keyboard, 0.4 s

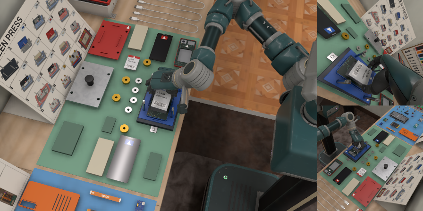R 34 988 613, 5 97 24, -97 -1 26, 51, tips 15 8 125, 24 75 125, 6 74 125, -10 43 56, -22 42 51. Base. Camera 1051, 2 87 49, 100 -2 0

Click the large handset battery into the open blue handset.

> a1 f6 x15
